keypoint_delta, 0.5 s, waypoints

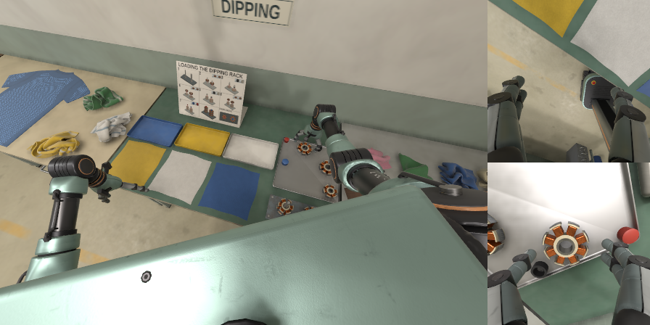R 345 742 523, 0 100 0, -77 0 64, 100, tips 0 -59 145, 12 58 147, -12 58 147. L -478 641 207, 0 100 0, 97 0 23, 126, tips 0 75 145, 12 -74 147, -12 -74 147. Base. Camera 795, 0 88 48, 100 0 0

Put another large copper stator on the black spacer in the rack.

R502531499503500497496500503t500501500i500500500m500500500 L500500500 B500500500
